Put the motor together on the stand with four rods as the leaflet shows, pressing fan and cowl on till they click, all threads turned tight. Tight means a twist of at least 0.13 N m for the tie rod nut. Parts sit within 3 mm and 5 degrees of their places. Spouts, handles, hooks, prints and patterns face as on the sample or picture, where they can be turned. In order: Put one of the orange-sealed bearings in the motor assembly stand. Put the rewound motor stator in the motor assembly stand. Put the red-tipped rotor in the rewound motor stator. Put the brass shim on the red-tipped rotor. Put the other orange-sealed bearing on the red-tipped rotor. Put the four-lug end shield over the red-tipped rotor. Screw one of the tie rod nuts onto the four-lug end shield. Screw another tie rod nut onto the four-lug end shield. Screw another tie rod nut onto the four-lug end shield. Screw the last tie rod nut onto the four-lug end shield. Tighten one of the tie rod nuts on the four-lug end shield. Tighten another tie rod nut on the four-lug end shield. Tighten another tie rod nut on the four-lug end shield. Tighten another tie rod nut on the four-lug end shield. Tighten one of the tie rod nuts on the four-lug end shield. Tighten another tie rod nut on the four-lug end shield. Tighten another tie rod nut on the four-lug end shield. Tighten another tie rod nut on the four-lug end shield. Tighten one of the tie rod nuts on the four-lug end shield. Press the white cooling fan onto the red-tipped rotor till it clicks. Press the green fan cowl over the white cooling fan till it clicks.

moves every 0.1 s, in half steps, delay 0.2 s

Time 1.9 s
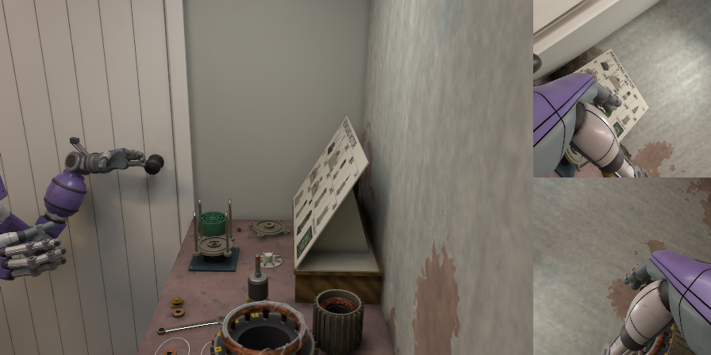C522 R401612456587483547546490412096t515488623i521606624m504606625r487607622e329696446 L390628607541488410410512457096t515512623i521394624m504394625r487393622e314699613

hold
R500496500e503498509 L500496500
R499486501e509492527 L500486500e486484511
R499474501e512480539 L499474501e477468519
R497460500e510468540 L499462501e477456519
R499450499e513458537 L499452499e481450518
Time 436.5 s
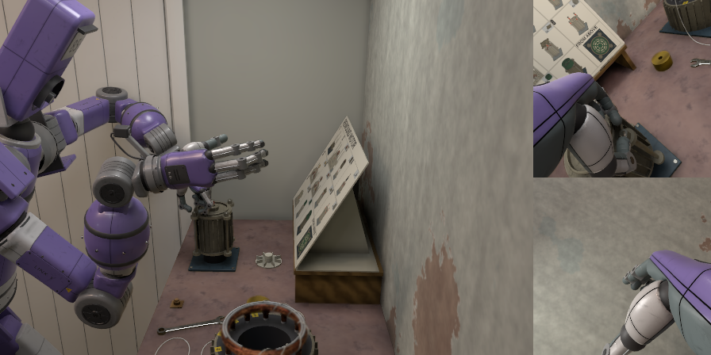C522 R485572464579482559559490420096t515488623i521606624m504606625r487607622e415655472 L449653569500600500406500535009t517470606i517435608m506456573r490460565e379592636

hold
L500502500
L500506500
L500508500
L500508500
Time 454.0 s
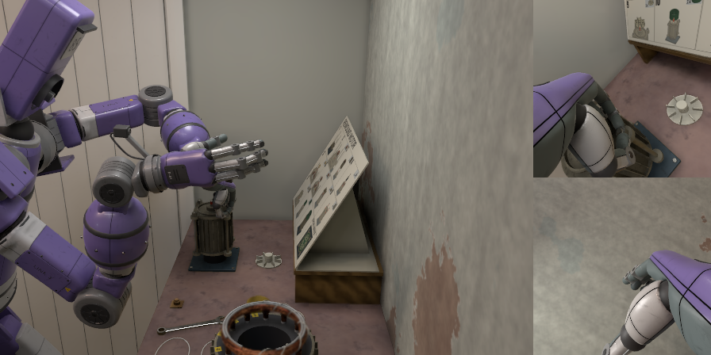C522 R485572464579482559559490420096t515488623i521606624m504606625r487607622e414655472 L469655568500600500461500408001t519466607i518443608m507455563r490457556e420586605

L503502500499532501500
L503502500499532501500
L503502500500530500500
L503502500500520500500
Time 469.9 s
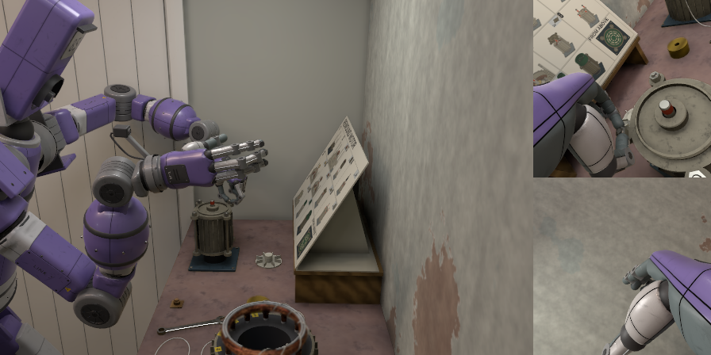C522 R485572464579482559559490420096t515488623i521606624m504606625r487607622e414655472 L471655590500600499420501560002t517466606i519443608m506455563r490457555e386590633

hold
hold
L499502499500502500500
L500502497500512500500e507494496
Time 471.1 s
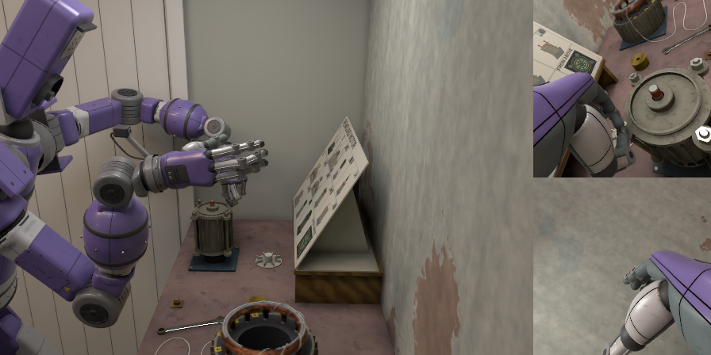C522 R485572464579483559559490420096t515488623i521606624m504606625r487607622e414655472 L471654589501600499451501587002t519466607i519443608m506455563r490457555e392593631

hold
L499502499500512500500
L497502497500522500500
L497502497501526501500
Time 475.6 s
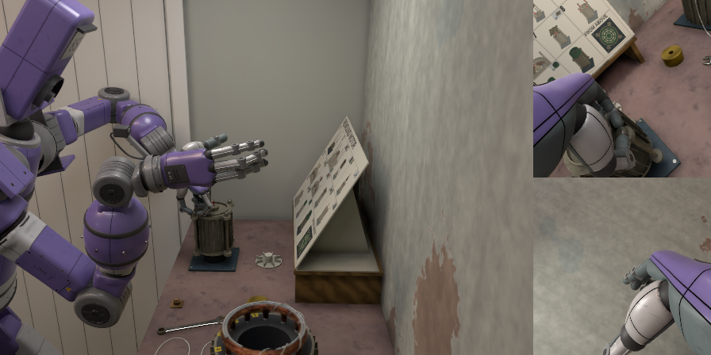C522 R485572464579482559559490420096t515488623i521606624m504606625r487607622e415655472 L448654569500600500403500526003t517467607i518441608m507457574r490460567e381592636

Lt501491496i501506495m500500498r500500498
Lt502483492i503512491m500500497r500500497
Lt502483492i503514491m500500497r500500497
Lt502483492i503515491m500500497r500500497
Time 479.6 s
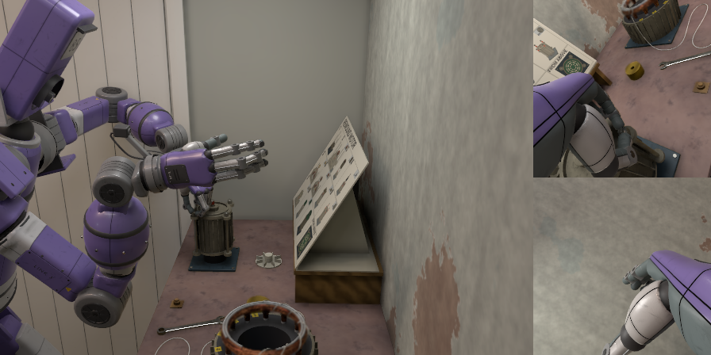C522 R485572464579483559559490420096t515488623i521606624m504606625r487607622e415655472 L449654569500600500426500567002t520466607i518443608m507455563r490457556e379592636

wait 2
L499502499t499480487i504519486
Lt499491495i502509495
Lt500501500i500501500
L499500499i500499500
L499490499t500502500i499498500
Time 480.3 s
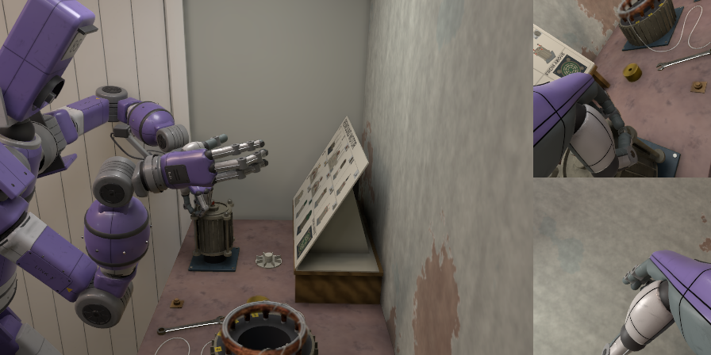C522 R485572464579483559559490420096t515488623i521606624m504606625r487607622e415655472 L449654569500600500428500569002t520467607i519443609m507455562r490457556e379591636

L500478497t500503500i500498499
L503462500500492500500t500505500i499495499m500500501
L508450500500480500500t498504500i499493500m500501505r500502504
L517462500501454501500t498501500m500502507r500503506
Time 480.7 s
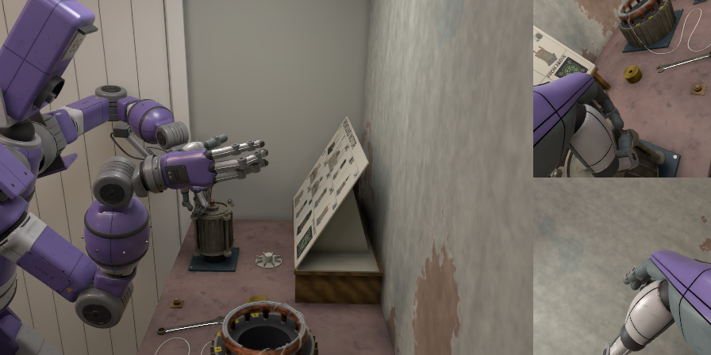C522 R485572464579482559559490420096t515488623i521606624m504606625r487607622e415655472 L449651569500600500427500569006t520469607i518441608m507455562r490457556e379591636

L526482498501428501500t498499500i500498500m500502507r500503507
L531496498500414500500m500500506r500501506
L533500499499410499500m499499505e560480470
L531500498499412499500e573474461
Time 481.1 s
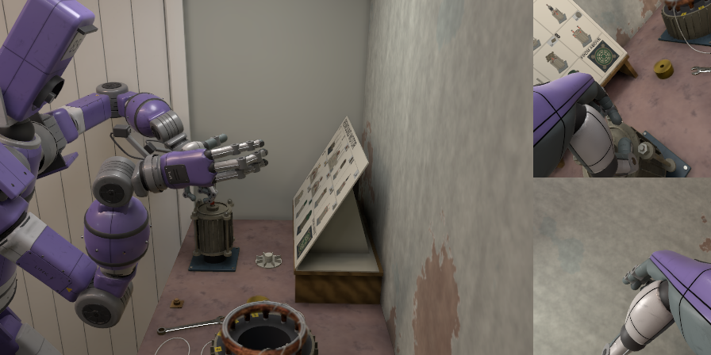C522 R485572464579482559558490419096t515488623i521606624m504606625r487607622e415655472 L453644569499600501406499535010t518471607i517435608m507458570r490460563e381588635

L531500498501412499500r500500501
L533504499501410501500
L533500499500410500500
L531500498500410500500e581488429
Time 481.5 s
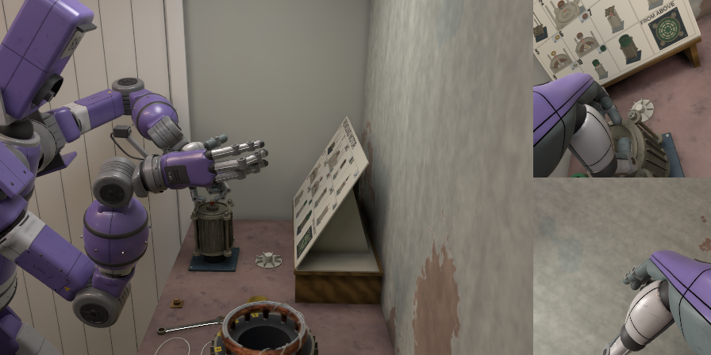C522 R485572464579483559558490419096t515488623i521606624m504606625r487607622e414655472 L460644569500600500404500471010t518471607i518435608m506457574r490460566e395584628

L530502499503412500500e574492427
L528506498503418500500e564504431
L524514496500428500500e550502439
L514528500500454500500e531494457
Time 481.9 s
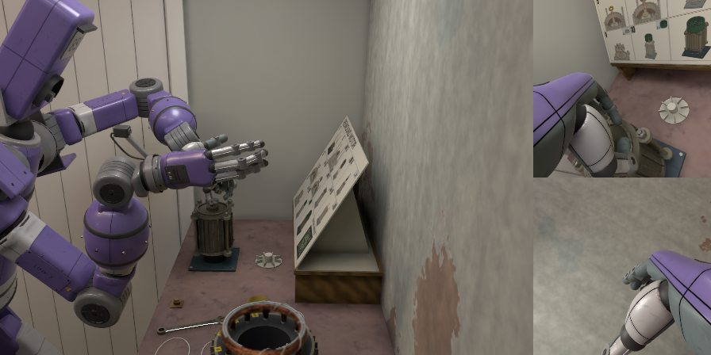C522 R485572464579482559558490419096t515488623i521606624m504606625r487607622e414655472 L466644569500600500442500419010t518471607i518435608m506457574r490460566e412582614

L507532502500480500500e515496478
L501532501
L500526500
L500516500
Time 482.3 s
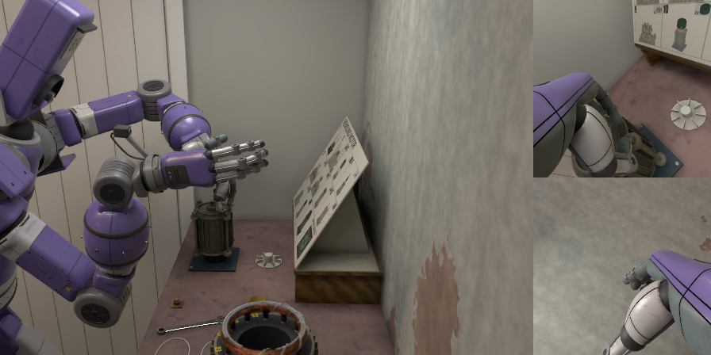C522 R485572464579483559559490419096t515488623i521606624m504606625r487607622e414655472 L469650568500600500468500405010t518471607i518435608m506457574r490460566e420582604

hold
hold
hold
L499502499t499499500i500501500
L499506499501498501500
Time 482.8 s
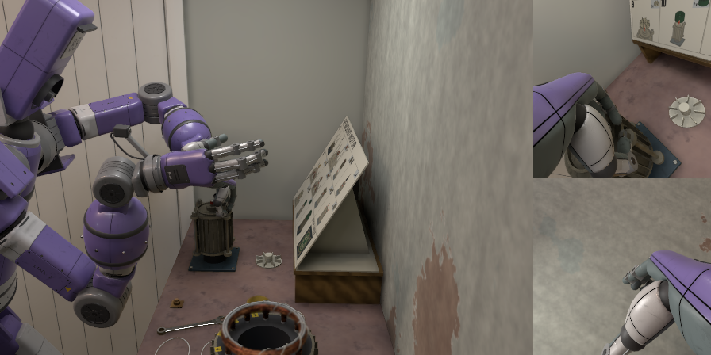C522 R485572464579482559559490420096t515488623i521606624m504606625r487607622e414655472 L469653568500600500467500406010t518471607i518435608m506457574r490460566e420584604

L497508500
L499508501
hold
L500502500
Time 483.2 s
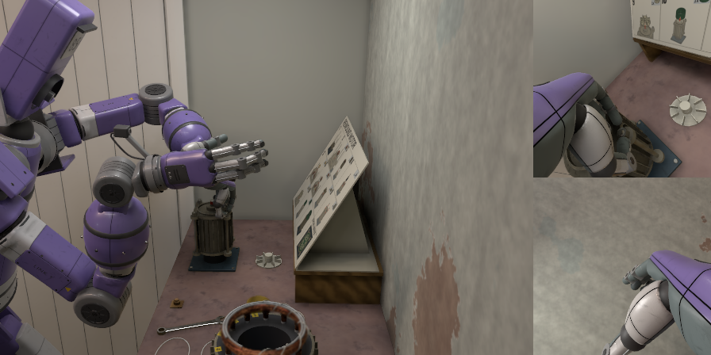C522 R485572464579483559559490419096t515488623i521606624m504606625r487607622e414655472 L469654568499600500468500405009t517470607i518435608m506457574r490460566e421585603

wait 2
Lt500496500i500506500
hold
Li500506499
Lt500502499i501506499
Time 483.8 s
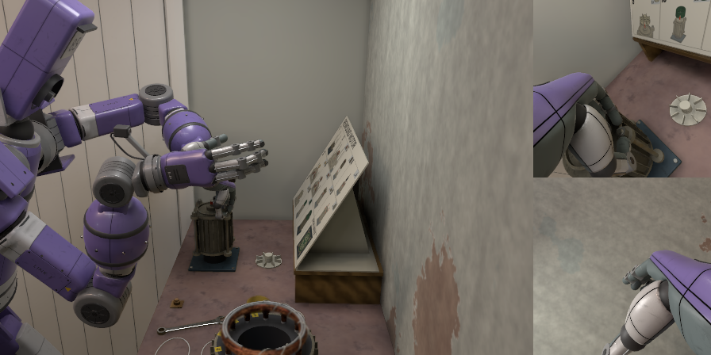C522 R485572464579482559559490420096t515488623i521606624m504606625r487607622e414655472 L469654568499600500468500405008t517469607i518437608m506457574r490460566e421585604

Li501506499
Li500501500
Lt501492496i501507495m500500499r500500499
Lt502482492i503514490m501500497r500500497
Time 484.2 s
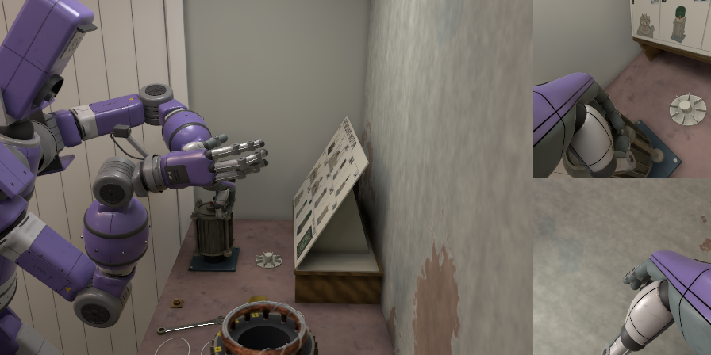C522 R485572464579482559559490420096t515488623i521606624m504606625r487607622e414655472 L469654568499600500468500405004t517469606i519443608m506457574r490460566e421585603

Lt503477487i505519485
Lt503479488m500500497r500500497
Lt503478487i505522484m500500497r500500497
Lm500500497
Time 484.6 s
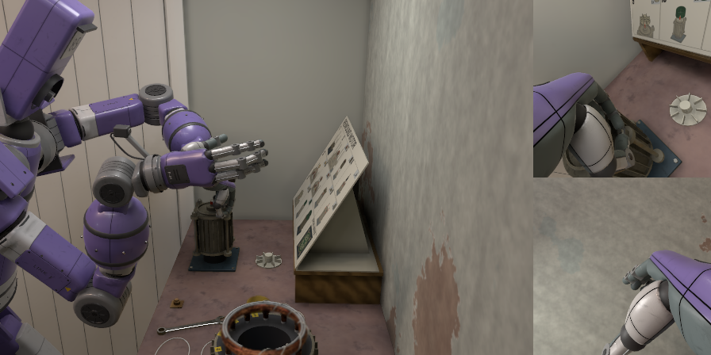C522 R485572464579482559559490420096t515488623i521606624m504606625r487607622e414655472 L469654568499600500468500405001t517466606i518443608m507456571r490460563e421585604

Lt503478486m500500497r500500497
hold
Li505522483m500500497r500499497
hold
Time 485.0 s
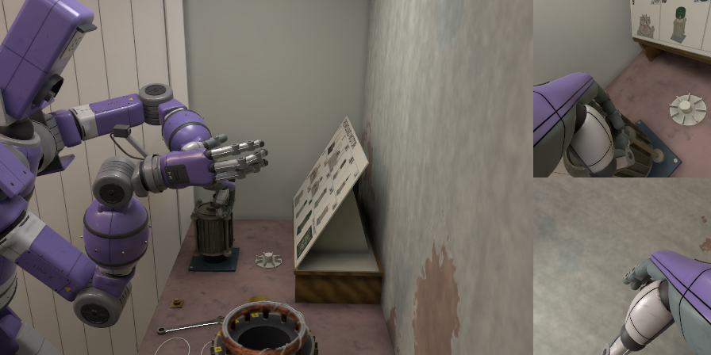C522 R485572464579482559559490420096t515488623i521606624m504606625r487607622e414655472 L469654568499600500468500405001t517466606i519443609m507456568r490460560e421585604

Lm500500497r500499498
hold
hold
L500502500500502500500i505522482m500499499r500499499
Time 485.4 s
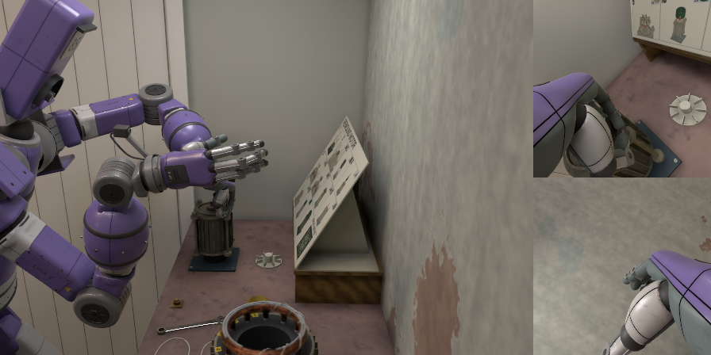C522 R485572464579482559559490420096t515488623i521606624m504606625r487607622e414655472 L469654568499600500468500405001t517466606i519443609m507456564r490459557e421585604

L500502500500512500500
L500502500500524500500
L501502501500530500500
L503502500500530500500
L503502500500530500500
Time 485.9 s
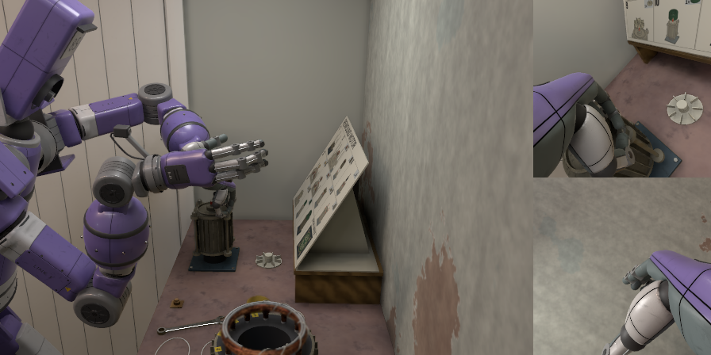C522 R485572464579482559559490420096t515488623i521606624m504606625r487607622e414655472 L469654568499600500460500408001t518466606i519443609m507455563r490458556e420585605

L503502500500532500500
L503502500500532500500e484490518
L503502500500530500500
L501502499500518500500
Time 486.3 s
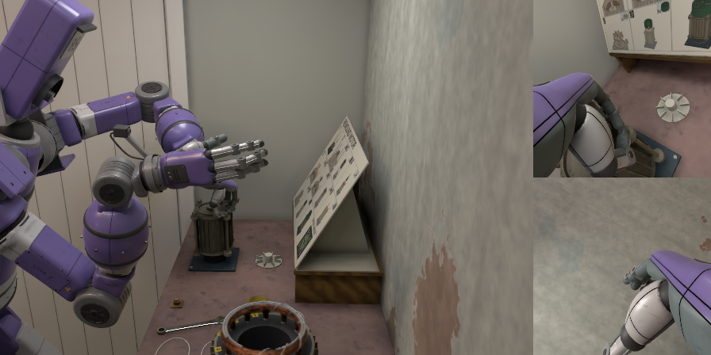C522 R485572464579482559559490420096t515488623i521606624m504606625r487607622e414655472 L469654569500600501441500419001t519466606i518443609m507455563r490458556e416584609

L501502499500508500500
hold
hold
hold
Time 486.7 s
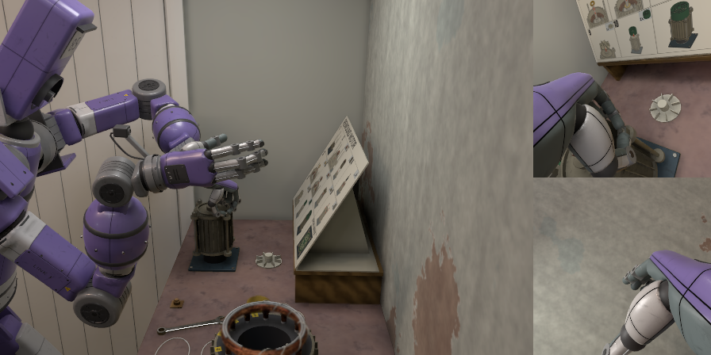C522 R485572464579482559559490420096t515488623i521606624m504606625r487607622e414655472 L469654569500600501430500428001t519466606i518443609m507455563r490458556e414583612

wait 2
L501502499500502500500
L501502499500514500500
L501502499499526501500
L503502497497532500500
L503502497500530500500
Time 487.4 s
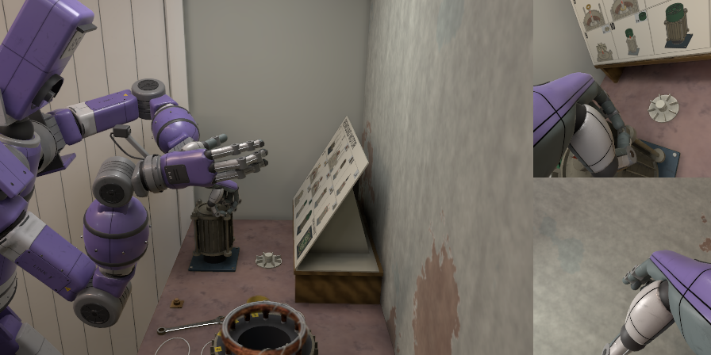C522 R485572464579482559559490420096t515488623i521606624m504606625r487607622e414655472 L469654569500600501426500433001t520466607i518443609m507455563r490458556e414583612

L503502497500520500500t498478485r500499500
hold
hold
hold
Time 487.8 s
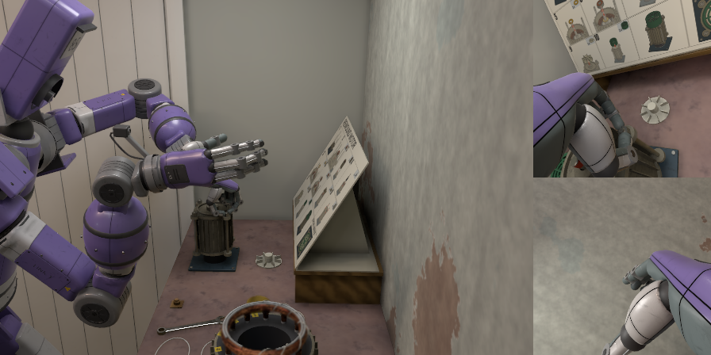C522 R485572464579482559559490420096t515488623i521606624m504606625r487607622e414655472 L469654569500600501416500446002t521466607i518443609m507455563r490457556e410583616

Lt499479487i505522482
Lt499489494i503512492
L502500496t500501500i500501500
Li500499500
L503498497t500502500i500498500
L501488499t500503500i500498499
L499476501t500504500i500497500
L494458506500496500500t499505500i499493499m500501505r500502504
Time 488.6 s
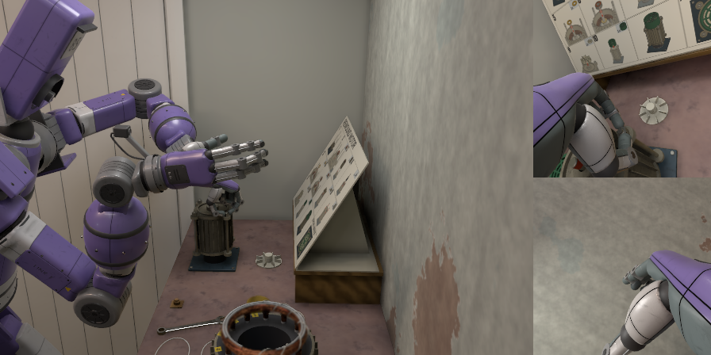C522 R485572464579483559559490419096t515488623i521606624m504606625r487607622e414655472 L469654568500600500416500446004t520467607i518441609m507455563r490457556e410583617

L485448514500488500500t498502500i499495499m500502507r500503506e487474507
L467462534500468500500t498500500m500501507r500503507e481480512
L446486557500448500500t498499500m500500506r500501506e477494519
L439500566500440500500e475502523
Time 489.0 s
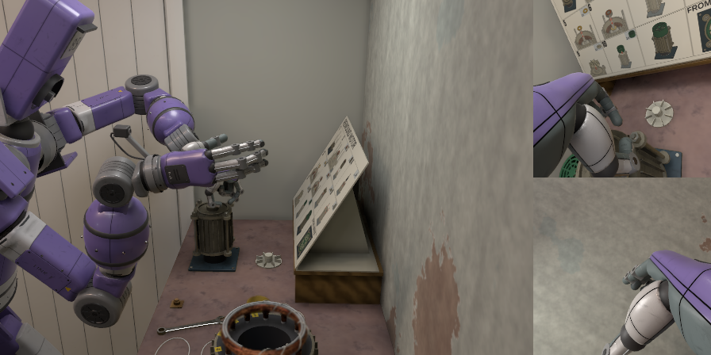C522 R485572464579482559559490420096t515488623i521606624m504606625r487607622e414655472 L468646570500600500418500443011t519472607i517435608m507457567r490459559e408580618

Re503502494 L437504568501440501500m500499503e473504523
L437506565501442501500r500500501e473506521
L443510557501448501500
L467522534500468500500
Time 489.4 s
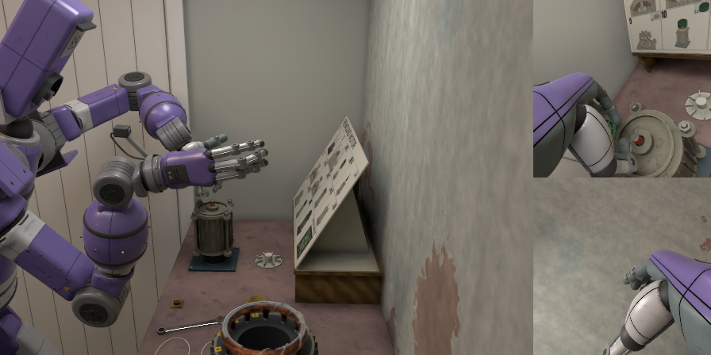C522 R485572464579482559559490420096t515488623i521606624m504606625r487607622e414655472 L456644583500600500446500416011t518472607i517435608m507457573r490460565e402579623

L485536517501486501500
L497536503
L500528500
L500516500
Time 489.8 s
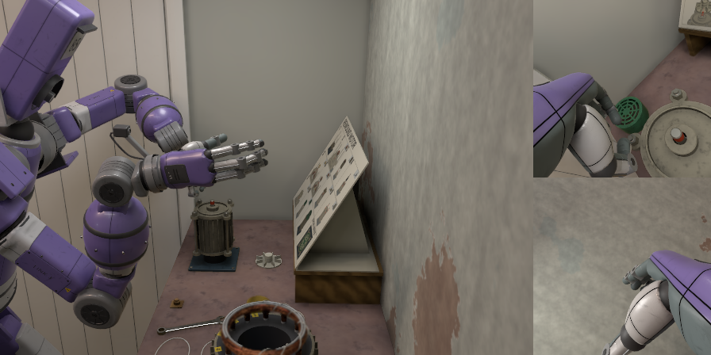C522 R485572464579482559559490420096t515488623i521606624m504606625r487607622e415655471 L448649591500600500470500405011t518472607i517435608m507456574r490460566e398582626

hold
hold
hold
L500506500t500498499i500502499
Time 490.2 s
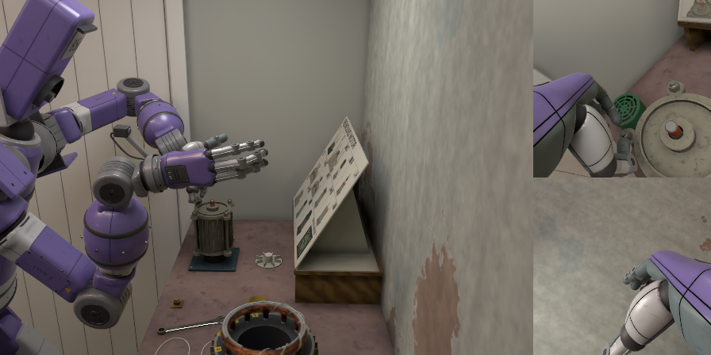C522 R485572464579482559559490420096t515488623i521606624m504606625r487607622e415655472 L448652591500600501470501405011t518472607i517435608m507456574r490460566e399584625

L500510500499498499500t500496498i501504498m500500498r500500498
L500510500t500499499i500501499m499500500r500500501
L500508500t500500501i500500501m500500501r500500501
Lt500501501
L501502499m500500501
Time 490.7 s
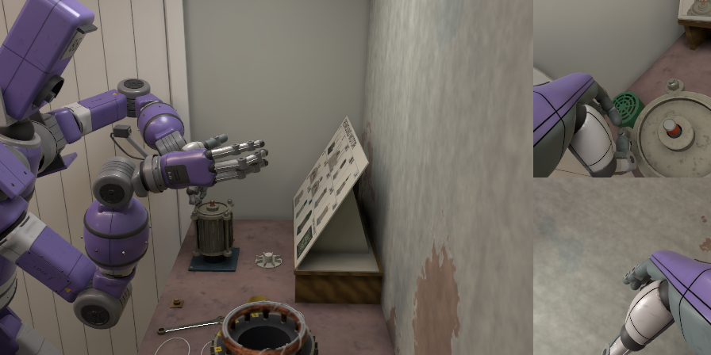C522 R485572464579483559559490420096t515488623i521606624m504606625r487607622e415655472 L448654591500600500470500404007t518469605i518437607m506456573r490460565e399585625

hold
hold
Lt500497500i500503500
Lt500495500i501505500
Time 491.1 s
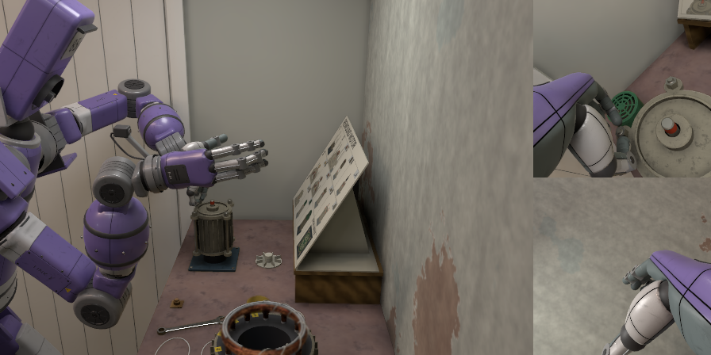C522 R485572464579482559559490420096t515488623i521606624m504606625r487607622e415655472 L448655591500600500470500404008t518470606i518436608m506456574r490460566e400585625

Li501505500
Li501505500
Lt500503500i500505500
Lt500502499i500501499
Lt501492496i501508495m500500498r500500498
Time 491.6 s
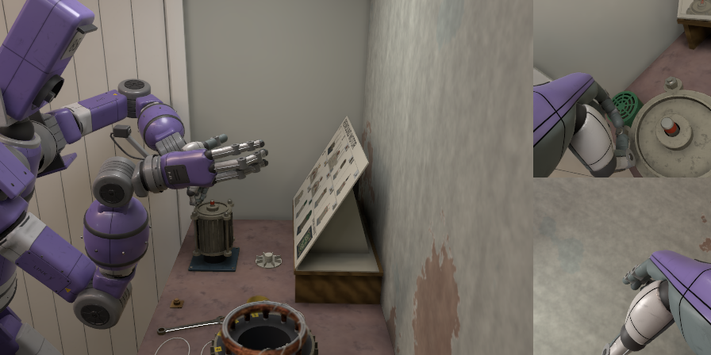C522 R485572464579482559559490420096t515488623i521606624m504606625r487607622e415655472 L448655590500600500470500405002t517466607i519441608m506456574r490460566e400585625

Lt502483491i503515489m500500497r500500497
Lt503478487i505520485m500500497
Lm500500497r500500497
Lt503478486i505522484m500500497r500500497
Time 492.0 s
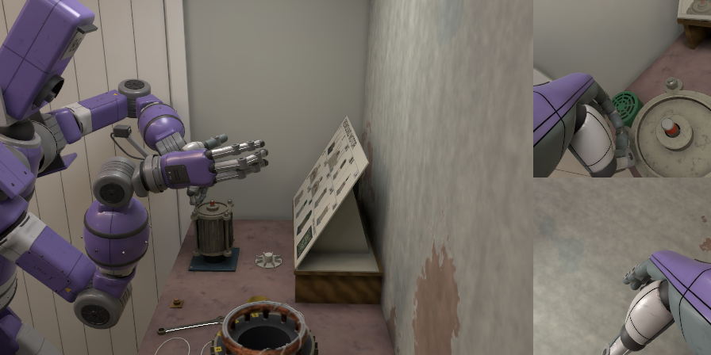C522 R485572464579483559559490420096t515488623i521606624m504606625r487607622e415655472 L448655591500600500470500404001t518466606i519443608m506456573r490460564e400585625

Lm500500497
Lm500500497r500500497
hold
Lm500500497r500499497
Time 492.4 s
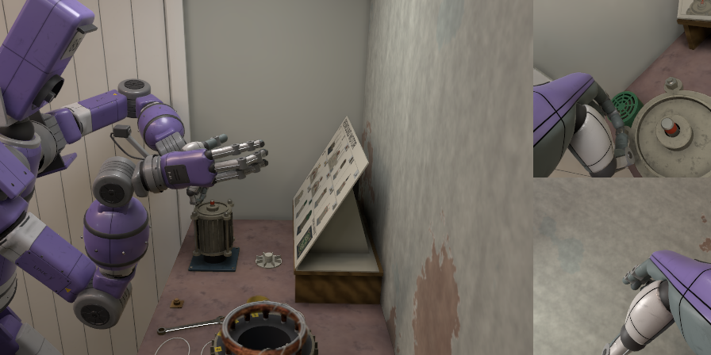C522 R485572464579482559559490420096t515488623i521606624m504606625r487607622e415655472 L448654591500600500470500405001t518465606i518443608m506456569r490460561e400585625

hold
Lm500500497r500499498
hold
hold
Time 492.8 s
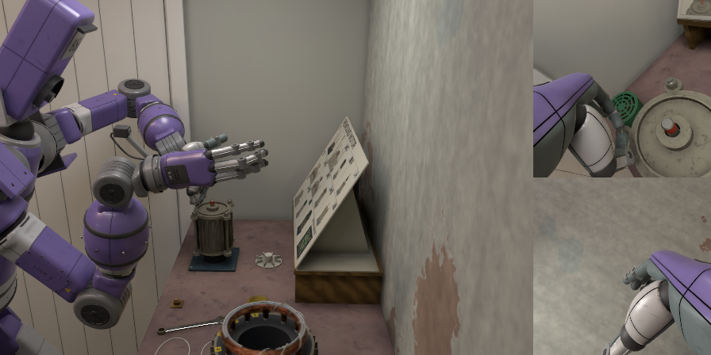C522 R485572464579482559559490420096t515488623i521606624m504606625r487607622e415655472 L448654591500600500470500405001t517465606i518443608m506456565r490459558e400585625

L499502501500512500500m500499499r500499499
L499502501500524500500
L501502501500530500500e478494512
L501502501500530500500
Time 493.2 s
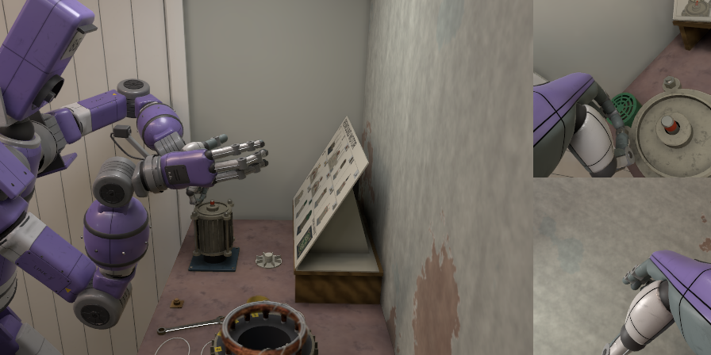C522 R485572464579482559559490420096t515488623i521606624m504606625r487607622e415655472 L448654591500600500465500406001t518465606i518443608m506456563r490458556e399585626

L501502501500530500500
L501502501500532500500
L501502501500532500500
L501502501500528500500
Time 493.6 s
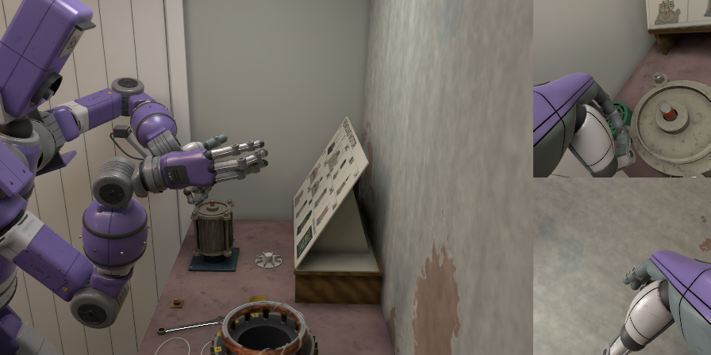C522 R485572464579483559559490420096t515488623i521606624m504606625r487607622e413655472 L448654591500600500445500417001t519465606i518443609m506455563r490458556e394585629

L503502500500518500500
L503502500500508500500
hold
hold
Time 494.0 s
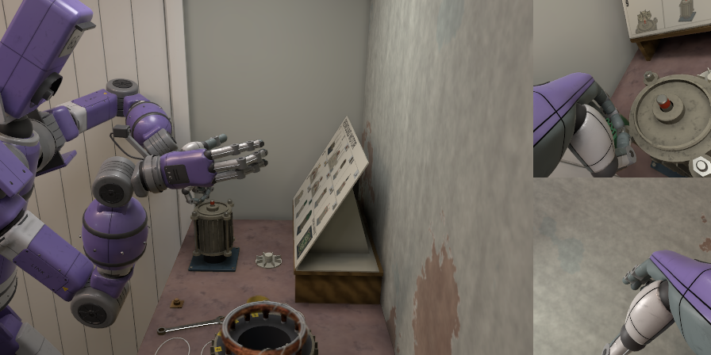C522 R485572464579482559559490420096t515488623i521606624m504606625r487607622e413655472 L448654591500600500432500426001t520465607i518443609m506455563r490458556e389586632

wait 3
Lt500478485i505522482r500499500
L503502500500508500500
L503502500500518500500
L503502500500526500500
L503502500500530500500
